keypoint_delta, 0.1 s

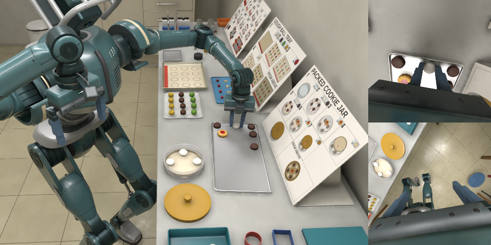R -233 490 630, 0 100 0, -60 0 -80, 110. L 218 799 1059, 0 100 0, 100 0 -8, 29. Base. Camera 821, 1 60 80, 100 -1 0

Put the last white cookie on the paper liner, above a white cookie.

L500496500496501500504501500 B500500500
